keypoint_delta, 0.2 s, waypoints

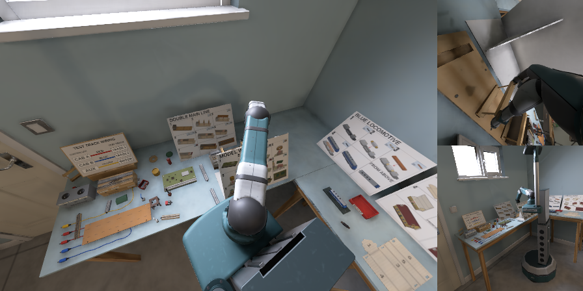R 173 778 610, -43 89 -12, 35 4 -94, 63, tips 15 -8 124, 15 96 126, 6 45 63. Base. Camera 858, 0 78 62, 100 0 0

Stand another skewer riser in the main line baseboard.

R501503506503502479493496507t500519503i501482502m500500500 B500500500
